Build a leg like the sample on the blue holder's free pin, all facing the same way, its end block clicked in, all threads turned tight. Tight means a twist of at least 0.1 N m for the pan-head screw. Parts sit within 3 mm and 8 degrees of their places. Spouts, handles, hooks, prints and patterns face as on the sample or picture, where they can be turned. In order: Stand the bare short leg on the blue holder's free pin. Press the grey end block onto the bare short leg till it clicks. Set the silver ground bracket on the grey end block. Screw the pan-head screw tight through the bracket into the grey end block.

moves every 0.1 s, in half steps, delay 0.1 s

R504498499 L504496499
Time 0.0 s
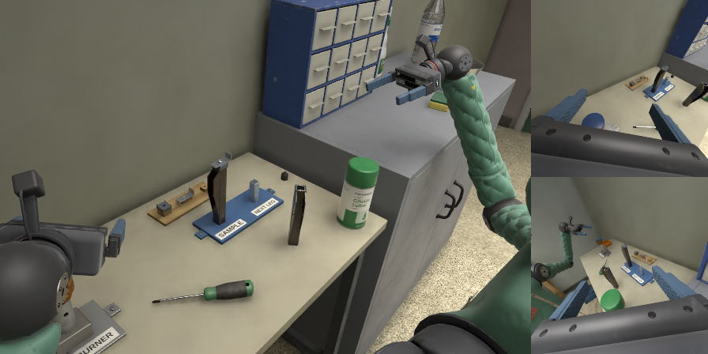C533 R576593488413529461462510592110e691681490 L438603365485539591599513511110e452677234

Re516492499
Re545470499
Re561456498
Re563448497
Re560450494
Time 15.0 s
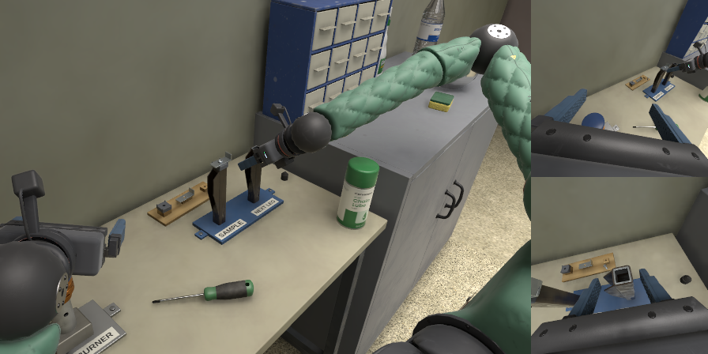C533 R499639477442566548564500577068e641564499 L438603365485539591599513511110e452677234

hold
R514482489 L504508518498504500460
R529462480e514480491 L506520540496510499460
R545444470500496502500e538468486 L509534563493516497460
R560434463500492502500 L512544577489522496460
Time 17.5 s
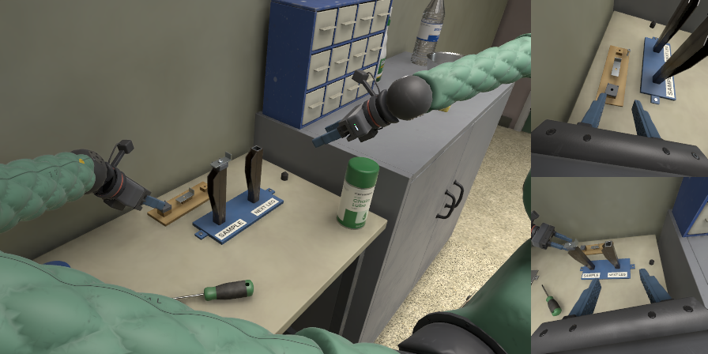C533 R539612464433564538549500587068e691558489 L444655450546570554576500435046e426566304

L503514526496508503500
L502504512
L501498506
L502496502500500500500
L502498500
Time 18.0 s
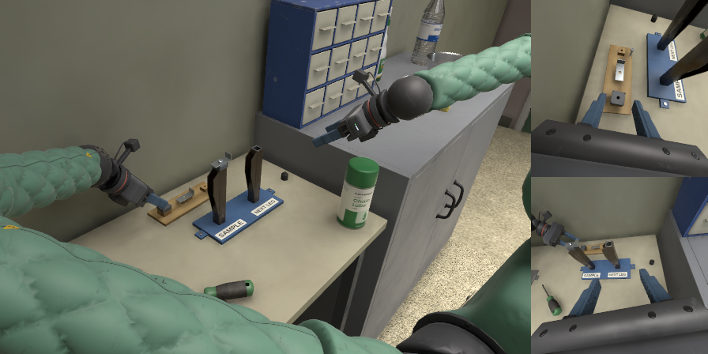C533 R539612463433564538549500587068e692558489 L444658455548572551573500432046e426566311

hold
hold
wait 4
L504494499
L504492499
hold
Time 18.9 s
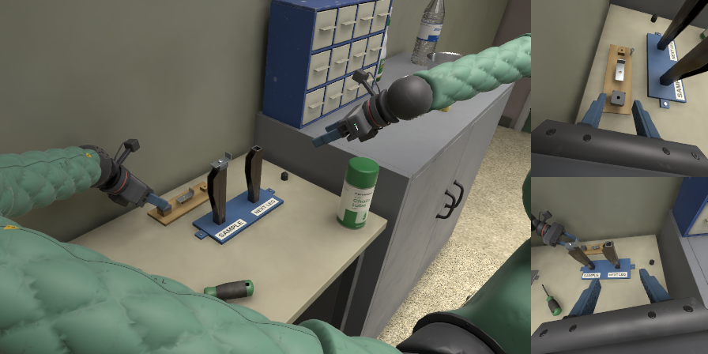C533 R539612463433564538549500587068e692558489 L444658455548572551573500432046e426566310

hold
L509510504
L513522512500498502500
L515528513
L515528513
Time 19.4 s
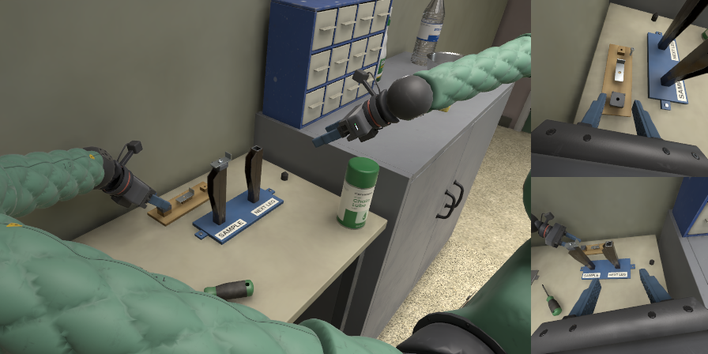C533 R539612463433564538549500587068e692558489 L446661456547572551574500432046e426567314

L512522510
L509514506
L507506503
hold
L502498500
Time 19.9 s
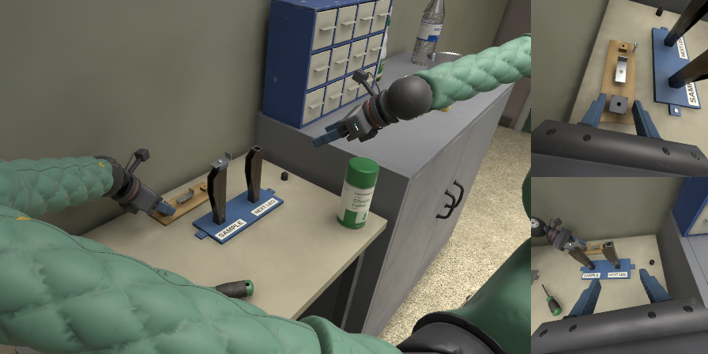C533 R539612463433564538549500587068e692558489 L448666458547572552574500432046e425569317

L502498500500500500460
L502498500500500500460
L502496500500500500460
L502496500500500500462
hold
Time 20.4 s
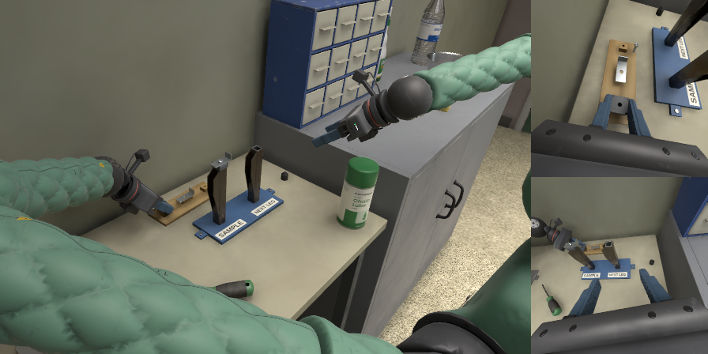C533 R539612463433564538549500587068e692558489 L448666459547572551574500432027e425569317

hold
hold
hold
L502480498
L504462499
L513442503
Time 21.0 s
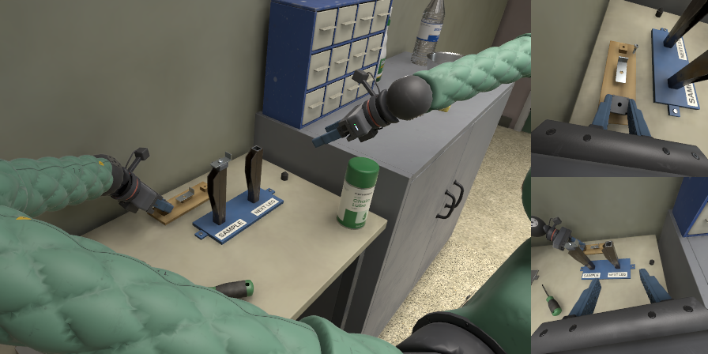C533 R539612463433564538549500587068e692558489 L448663459547572552574500433027e426567316

L526426507500498500500
L541416512
L556410515
L565410519
L568412521500498500500
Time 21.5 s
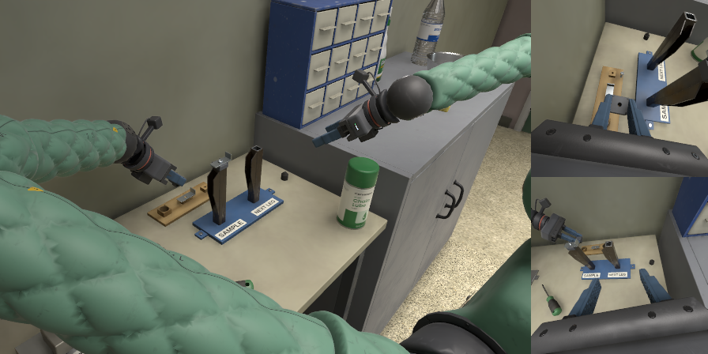C533 R539612463433564538549500587068e692558489 L459641462546572552575500433027e433553316

L570416522
L572422524500498500500
L583430526e528466535
L587446525e514486536
L579472525500498500500e504500540
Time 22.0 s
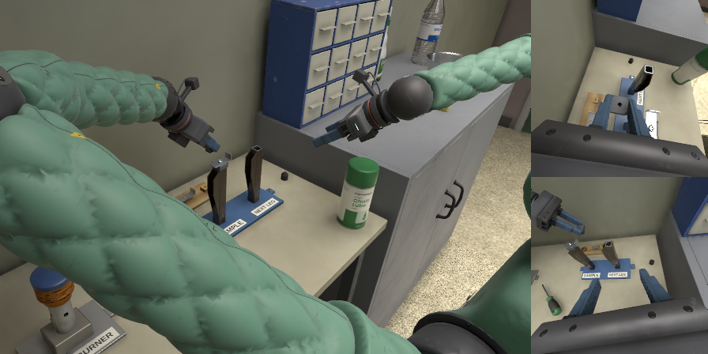C533 R540612463433564538549500587068e692558489 L480622469545572552576500435027e441541321

L568494521e499510543
L546506513e493518536
L526508505e491520524
L512502500e493516518
L506500499
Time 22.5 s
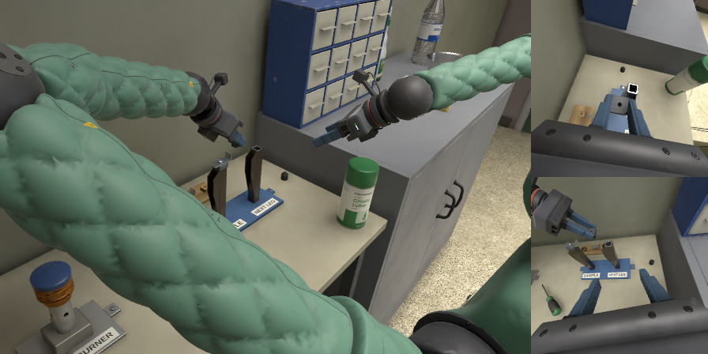C533 R539612464433564538549500587068e692558489 L491623473545572553576500435027e441542327

hold
hold
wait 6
L499498496
hold
hold
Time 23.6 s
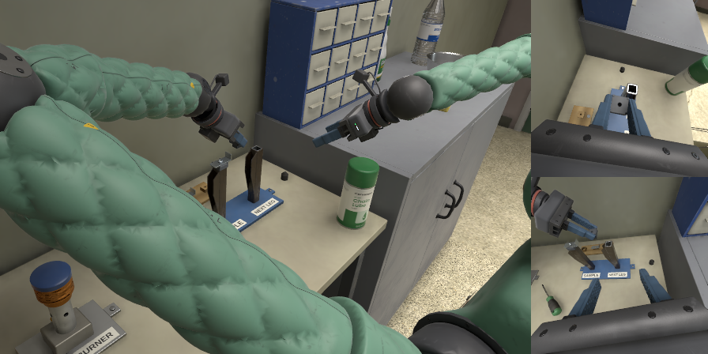C533 R540612464433564538549500587068e692558489 L491624473545572553576500435027e441542327

hold
L520496506500498500500
L537498513
L546500515502498500500e506502540
L546500515502496498500e497514537
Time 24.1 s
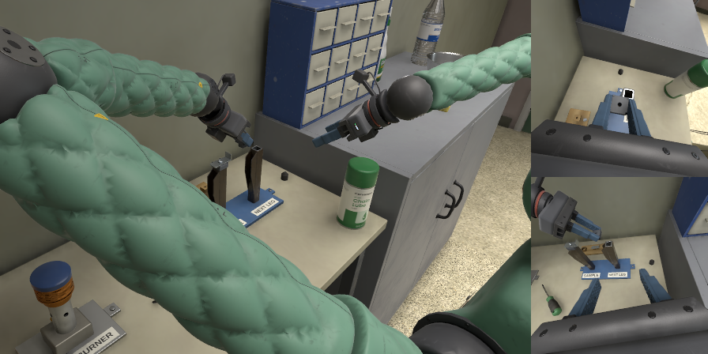C533 R540612464433564538549500587068e692558489 L497624476544572554577500436027e443540331

L539504510e495516536
L528504507e494518530
L515508503e490522522
L506512499e488526519
L502510498
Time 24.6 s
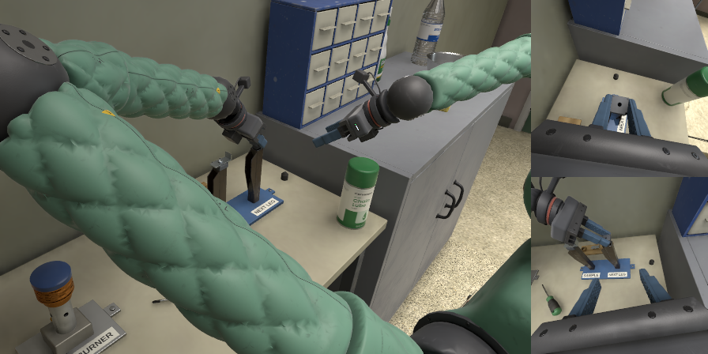C533 R540612464433564538549500587068e692558489 L504627478544571554578499437027e443542335

L500506498
hold
hold
hold
L502504498
L502510498
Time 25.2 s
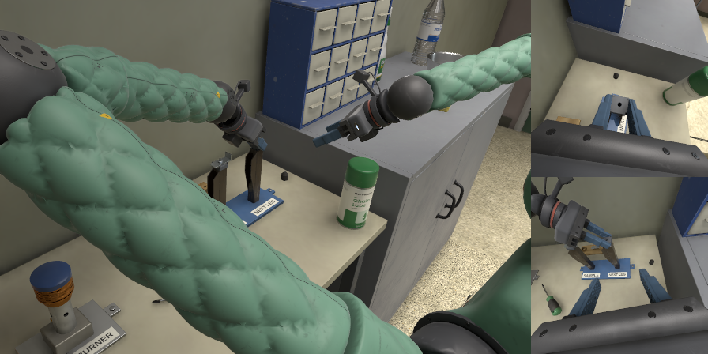C533 R540612464433564538549500587068e692558489 L504628478544571554578499437027e442543336

L502512498
L502512498
L502516498500500498500
L502520500
L502522500
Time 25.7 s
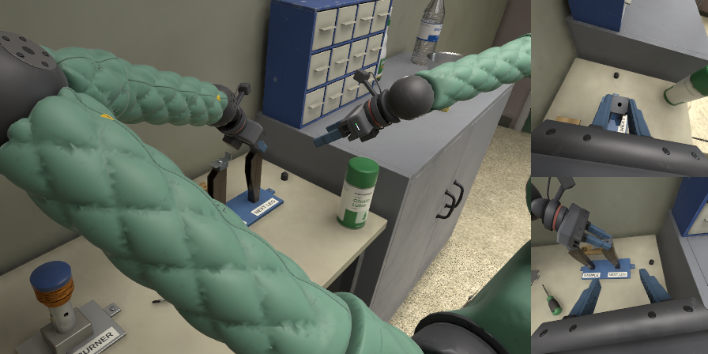C533 R540612463433564538549500587068e691558489 L504629478544571555578500437027e442544336

hold
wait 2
L502512500
L502504498
L502498498
L502492498
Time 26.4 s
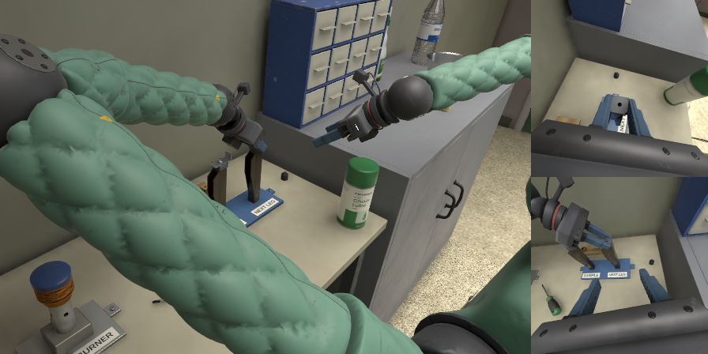C533 R539612464433564538549500587068e691559489 L503629478545571554578499437027e442544336

hold
hold
hold
hold
hold
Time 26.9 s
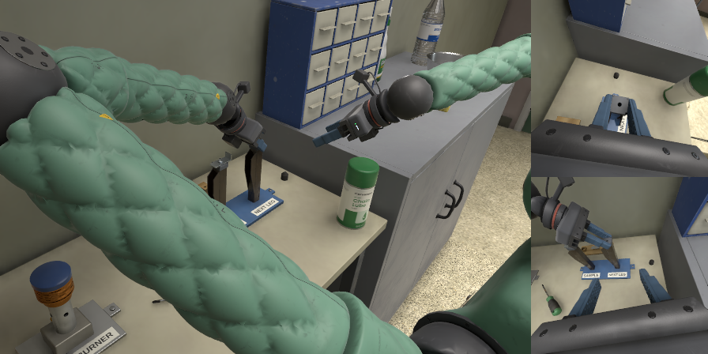C533 R540612464433564538549500587068e692558489 L504628478544571554578499437027e442543336

L502498498
L502500498
L502502498
L502502498500500500519
hold
hold
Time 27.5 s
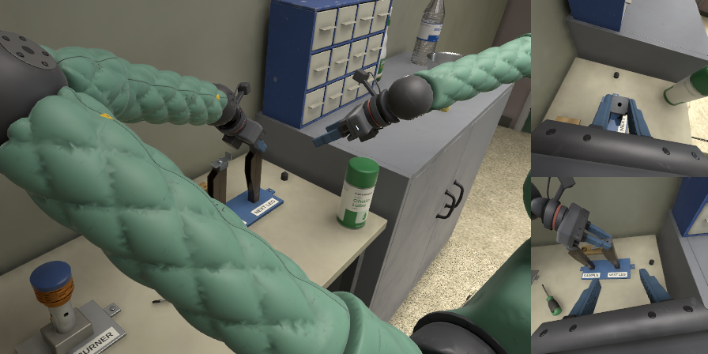C533 R540612464433564538549500587068e692558489 L504629478544571554578499437027e442543336

hold
hold
hold
hold
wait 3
L496480491
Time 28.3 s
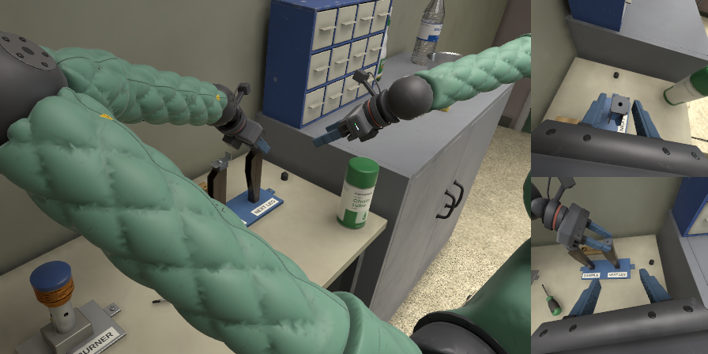C533 R540612464433564538549500587068e692558489 L504629478544571554578499437046e442543336

L485464487
L460460496502498498500
L437472511504498497500
R500498498 L419502521504500497500
L411530524504500497492
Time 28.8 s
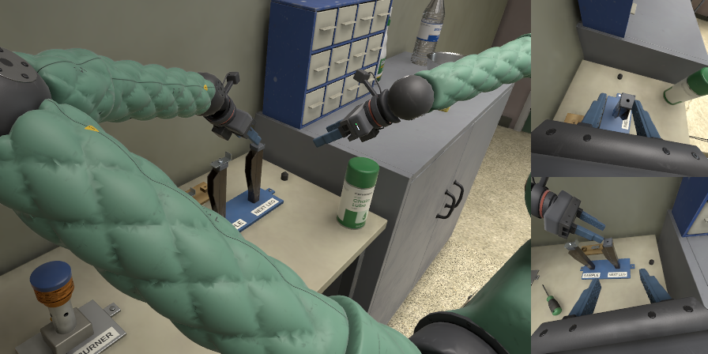C533 R540612463433564538549500587068e692558489 L493623479545570556578499438046e437549331

L411548516504498497500
L417554503505498497500
L424560487
L428566476506500499500
L436570466506500499500
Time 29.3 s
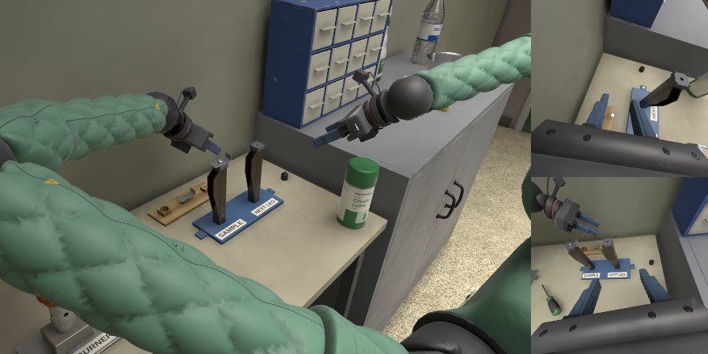C533 R540612463433564538549500587068e692558489 L470638480546567558579499438038e426568326

L443572461504498497500
L455562462504498497500e481544479
L469548468e491520487
L483528477e498508498
L493514485500500500500e499506506
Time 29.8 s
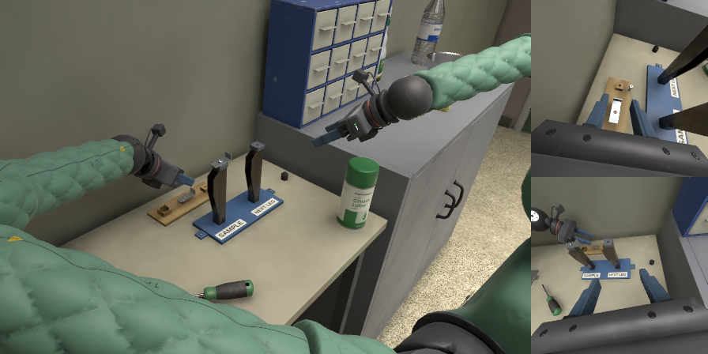C533 R539612463433564538549500587068e692558489 L457655471547564561579500439038e422577318

L498506492e498508511
L501502496e498508513
Le498506513
hold
L502496500
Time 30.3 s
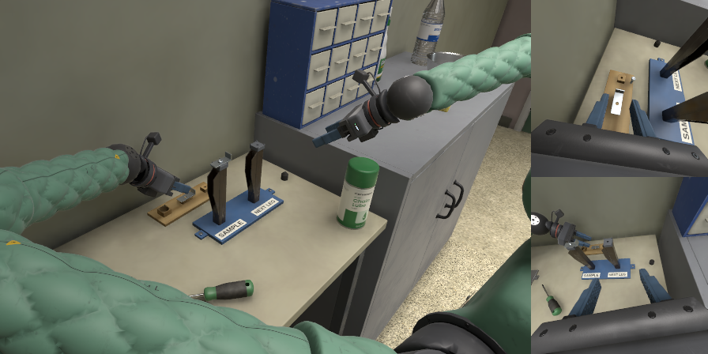C533 R539612463433564538549500587068e692558489 L456657469547564561579500439038e422577317

hold
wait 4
L504496499
L504496501
hold
hold
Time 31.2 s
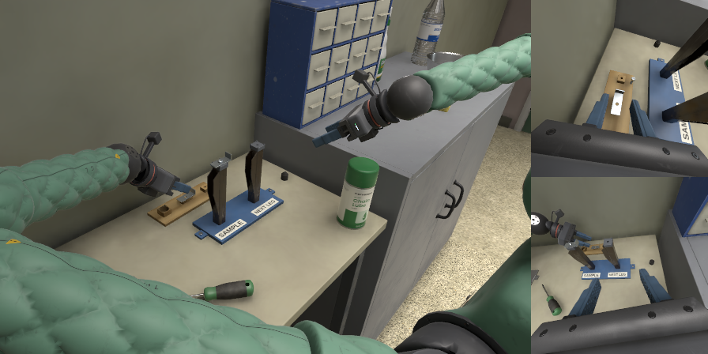C533 R539612463433564538549500587068e692558489 L456657470547564561579499439038e422577317

hold
L512510510
L523522524500502502500
L529528531
L526530529
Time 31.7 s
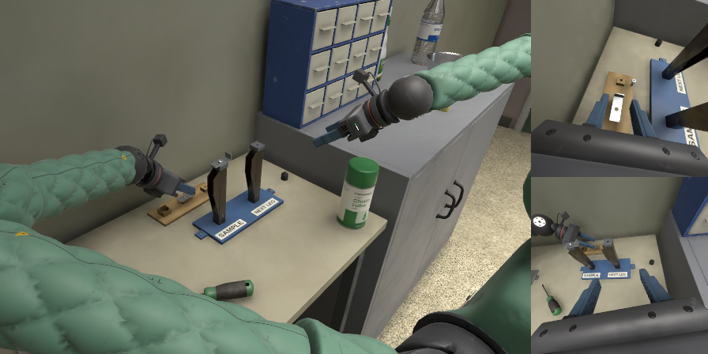C533 R539612463433564538549500587068e692558489 L460661474548564560578500438038e422578324

L521526524
L515516515
L512508508
L507502505
hold
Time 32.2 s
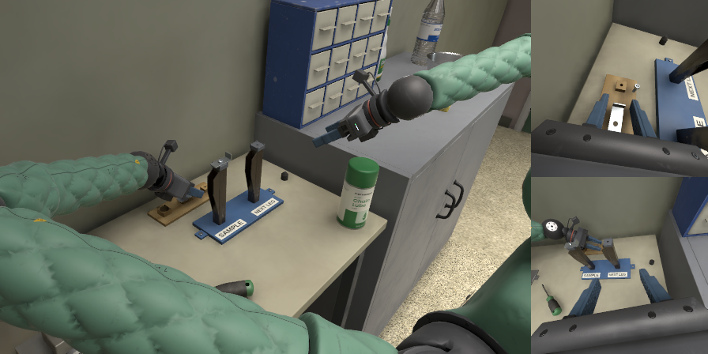C533 R540612463433564538549500587068e692558489 L463666478548564560579500438038e423580330

hold
L500498498502500500462
hold
L502496498500500500500
hold
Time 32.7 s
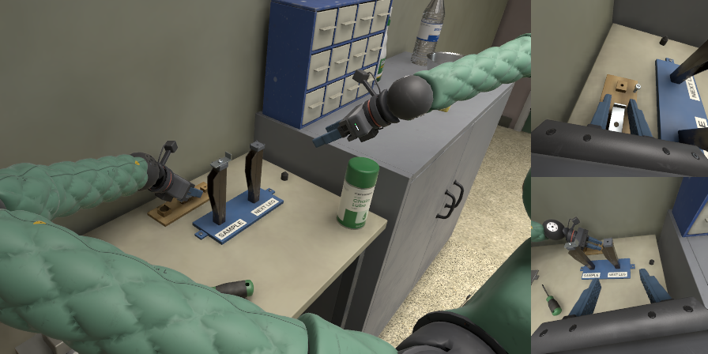C533 R539612463433564538549500587068e692558489 L463667479548563561579500438019e423580330

hold
hold
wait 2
L504480499
L507458503
L516434507
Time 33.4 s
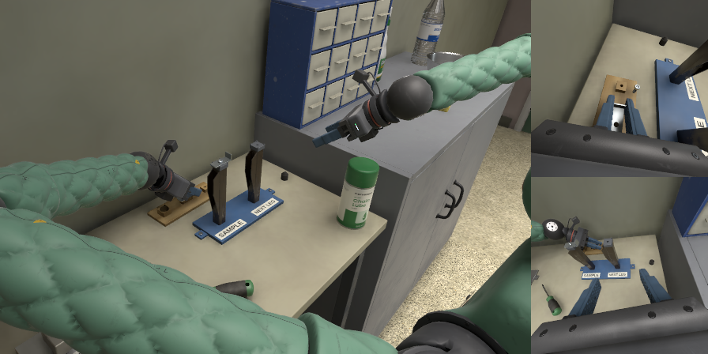C533 R539612463433564538549500587068e692558489 L464664479548563561579500438019e423578329

L527418513500502500500
L536408517
L545406519
L550406516500502500500
L555410511
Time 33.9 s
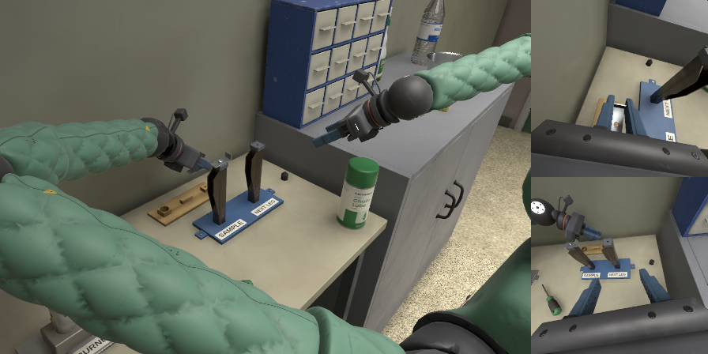C533 R540612463433564538549500587068e692558489 L472642483548563560578500437019e430563331

L560414502500502500500
L565420491
L572434471
L570456453500502500500
L556480446
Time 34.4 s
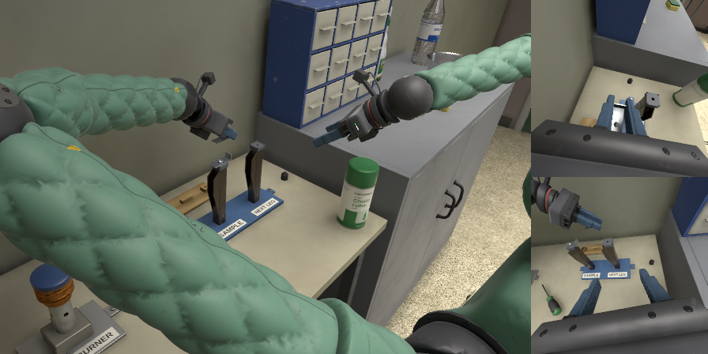C533 R540612463433564538549500587068e692558489 L490622480549564560577500437019e437548327

L537502450
L521510463
L510508480
L504502489
hold
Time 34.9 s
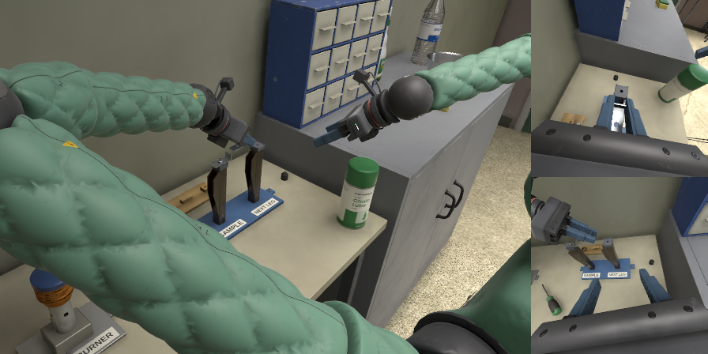C533 R540612464433564538549500587068e692558489 L497622471549564559577500436019e438546322

L503496495
hold
L502498498
hold
hold
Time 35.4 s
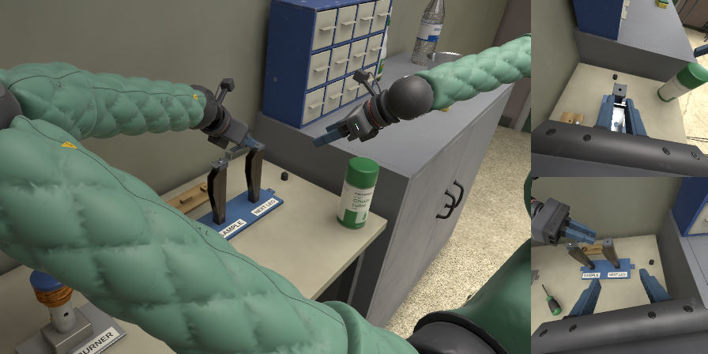C533 R540612463433564538549500587068e692558489 L497622470549564559577500436019e438546322

hold
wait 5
L513498512503500504500
L524498528506500507500
L535498540508498511500
L537500543510496510500
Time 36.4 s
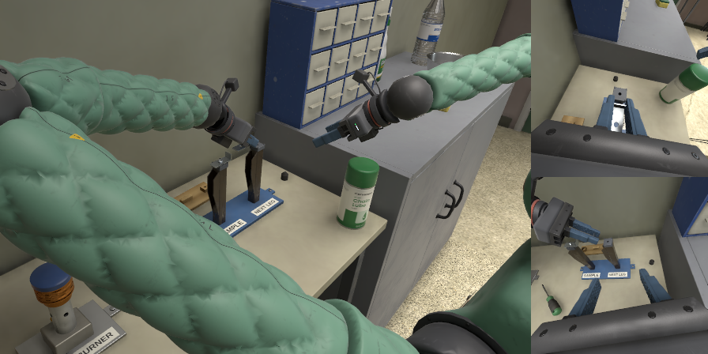C533 R540612463433564538549500587068e692558489 L501623474547564561577504436019e442541329

L534500538508498511500
L526502529506498509500e521492551
L519504521505498505500e504508538
L511504512505500503500e493520528
L503504504502500502500e490522518
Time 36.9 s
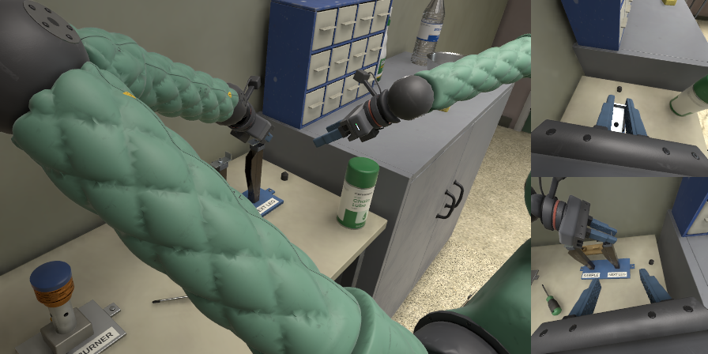C533 R540612464433564538549500587068e692558489 L508624484541563566577514438019e447537338

L502506498e489520515
L503504493
L505500493498500498500
L503500495489500488500
L500502498483500477500
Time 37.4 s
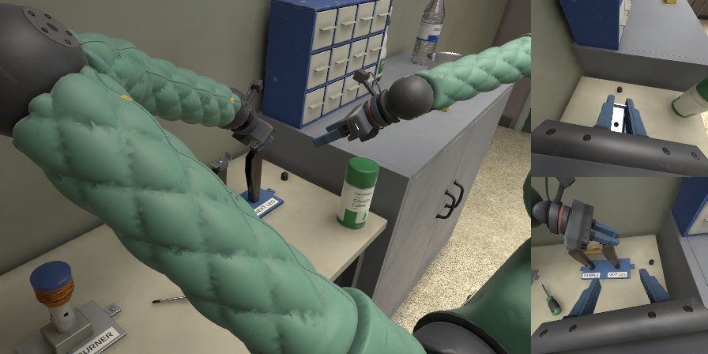C533 R540612463433564538549500587068e692558489 L509625484542564565577513438019e445540339

L496502499488500482500
L496502499
hold
hold
hold
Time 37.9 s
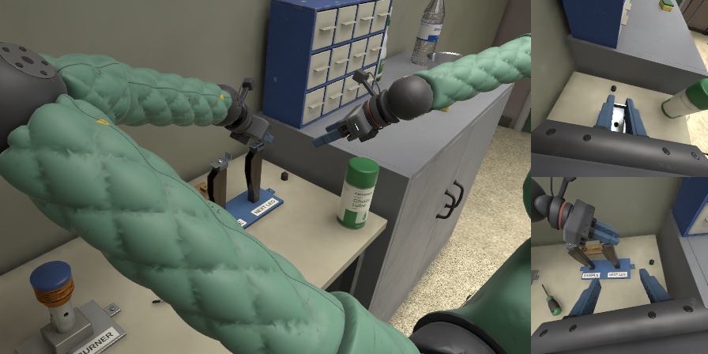C533 R540612463433564538549500587068e692558489 L508626484548563561578500437019e441547339

hold
L500498498
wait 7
L502496498500500500519
hold
hold
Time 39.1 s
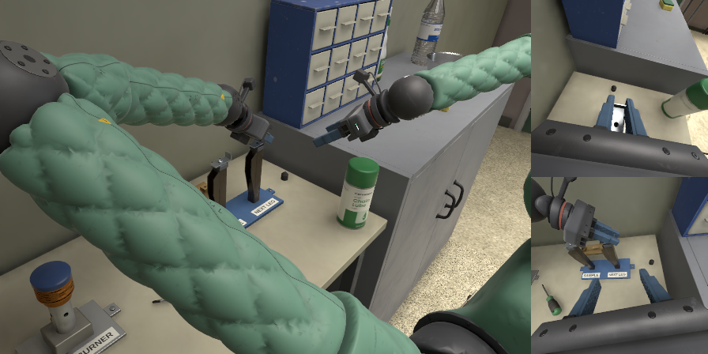C533 R540612464433564538549500587068e692558489 L509626484548564560578500437019e441546339

hold
hold
hold
L500498498500500500462
hold
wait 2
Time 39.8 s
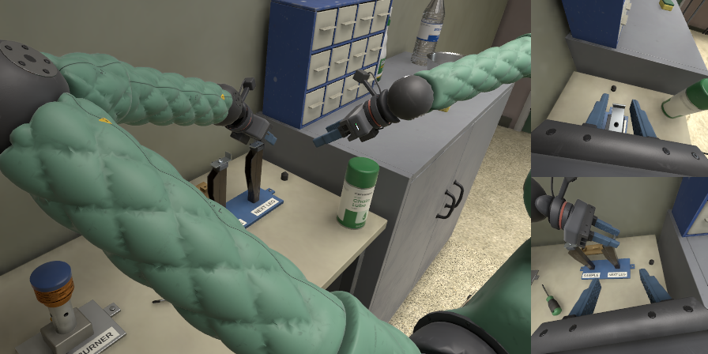C533 R540612464433564538549500587068e692558489 L509626484548564560578500437021e441546339

hold
hold
hold
L500500498
L498500498
hold
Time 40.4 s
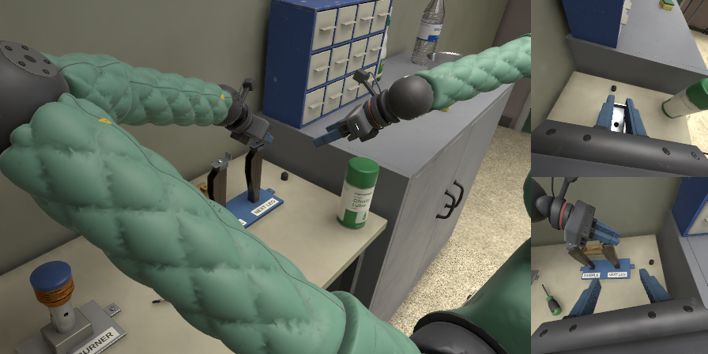C533 R540612464433564538549500587068e692558489 L508626484548564560578500437019e441547339

L500498500
hold
L500496498
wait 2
L501498496
L503498495
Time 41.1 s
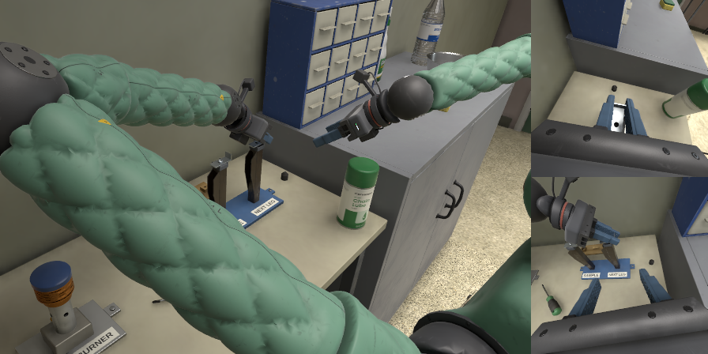C533 R540612464433564538549500587068e692558489 L508626484548564560578500437019e441547339

hold
hold
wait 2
L502498498500500500519
hold
hold
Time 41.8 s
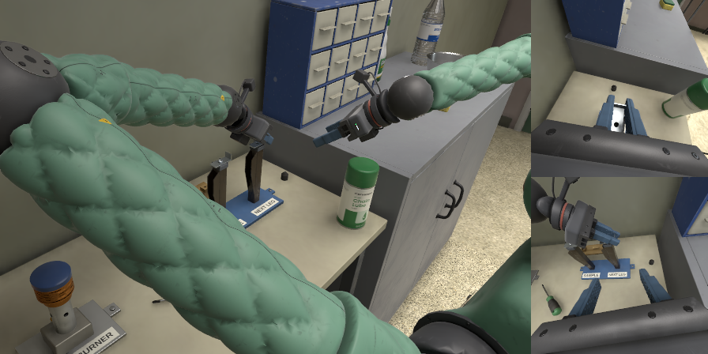C533 R540612464433564538549500587068e692558489 L509626484548564560578500437037e441547339

L500498498
hold
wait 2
R480492502497496495460 L494474491
R457488509494490489460 L485454479
R431488512492486483460 L464448454498498500500
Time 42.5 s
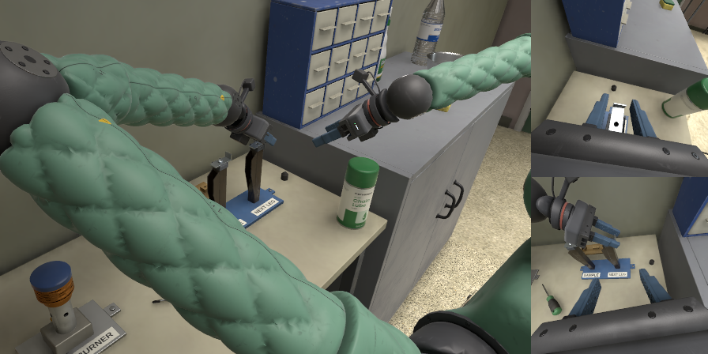C533 R537611464434566535547500588062e688557490 L508623483548564560578500438038e441545335

R413492516491484477475e404474511 L445456432496496503500
R402498518489482476500e390478512 L432470418496496503500
R402506522489482476500 L429484414496496503500
R405518524491482475500 L427490415496496503500
R411528522493482475500 L430490416496496503500
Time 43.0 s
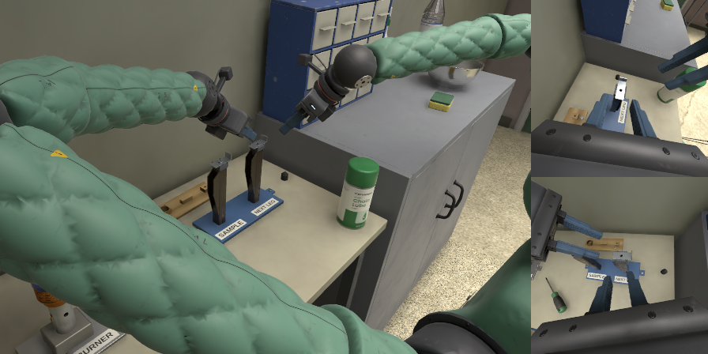C533 R512612470446582519533500595026e660552493 L491615464545566560580500440038e437546309

R415540522492482473500 L430490416496496503500
R420550520494482473500e376530513 L432490416496496501500
R427562521495482475500e379536508 L434490420496496501500
R437568519497482474500 L445490430496498503500
R444578518497482474500 L464492452496498503500
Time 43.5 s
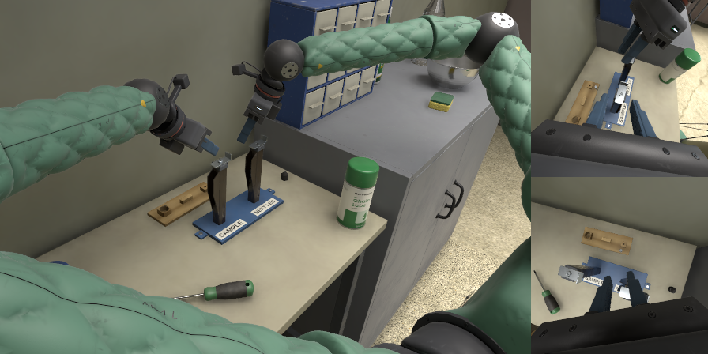C533 R489626476467594505516500599026e629560495 L472614441542568560582500443038e434556282

R452582516497482474500 L483494475
R459590517499482474500 L496496491
R464588512501482475500
R473578508501484477500e409546486
R481562506501488484500 L504496497
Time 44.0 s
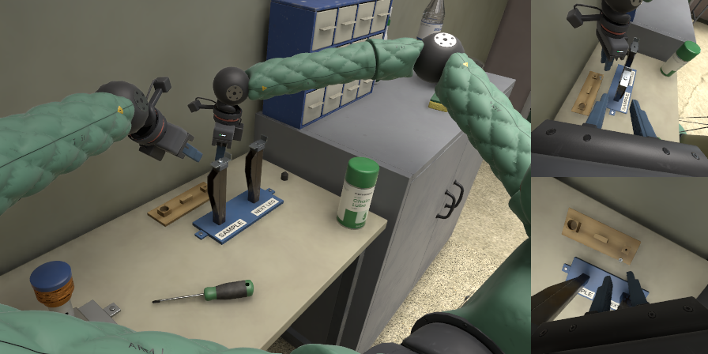C533 R477650480491600500498500600026e604572493 L468613437541569560583500444038e434557278

R490538502502492489500
R498520502501496494500
R500506502
R500502500
R502500500502500500500
